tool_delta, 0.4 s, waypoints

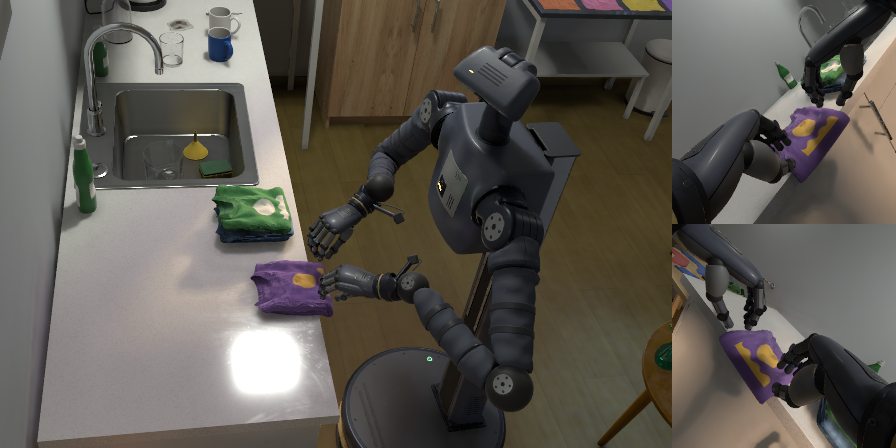R 124 1373 1420, -35 88 -31, -66 -47 -59, 21, tips 15 29 124, 21 65 126, 4 65 125, -13 65 122, -28 67 109. L 147 1372 1293, -44 88 18, 82 47 -32, 19, tips 15 -30 124, 21 -64 125, 4 -64 125, -13 -64 122, -28 -65 109. Base. Camera 1434, 7 66 74, 99 -11 0

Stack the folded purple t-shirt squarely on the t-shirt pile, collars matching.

R505484499469497504515t500493500i500506500m500506500r500506500l500507500 L505516498531497496516t500507500i500494500m500494500r500493500l501493500 B500500500
